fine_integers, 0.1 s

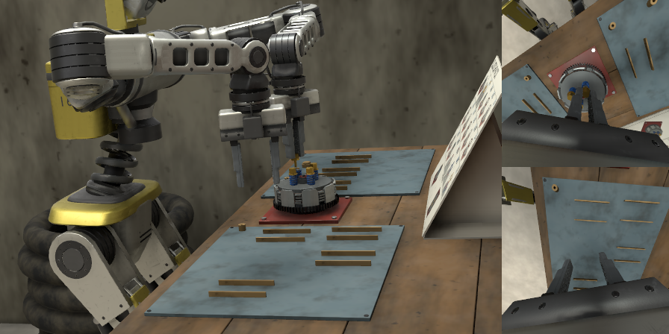R 371 -261 137, 0 0 -100, 95 30 0, 50. L 362 23 119, 0 0 -100, 66 75 0, 12. Base. Camera 801 -1585 471, -31 93 -22, 95 29 -10
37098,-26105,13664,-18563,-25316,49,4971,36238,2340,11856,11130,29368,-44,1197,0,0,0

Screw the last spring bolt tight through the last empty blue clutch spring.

37100,-26101,13669,-18561,-25319,48,4971,36487,2201,11656,11134,29368,-42,770,0,0,0
